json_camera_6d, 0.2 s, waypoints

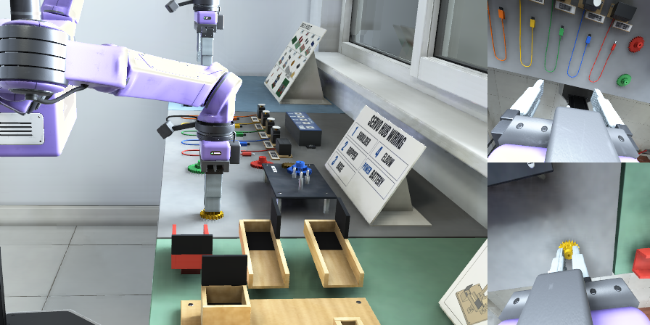R -58 73 1109, -5 96 29, 10 29 -95, 17. L -102 -267 1566, -4 96 29, 16 29 -94, 94. Base. Camera 419, 4 -96 -29
{"right": {"position": [-0.058, 0.073, 1.109], "rotation": [0.993, 0.016, 0.113, 0.104, 0.292, -0.951], "gripper": 0.017}, "left": {"position": [-0.102, -0.267, 1.566], "rotation": [0.986, -0.009, 0.169, 0.165, 0.292, -0.942], "gripper": 0.094}, "base": [0.000, 0.000, 0.000]}

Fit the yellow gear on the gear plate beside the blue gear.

{"right": {"position": [-0.056, 0.062, 1.107], "rotation": [0.993, 0.015, 0.113, 0.103, 0.293, -0.951], "gripper": 0.000}, "left": {"position": [-0.102, -0.267, 1.566], "rotation": [0.986, -0.009, 0.169, 0.165, 0.292, -0.942], "gripper": 0.094}, "base": [0.000, 0.000, 0.000]}
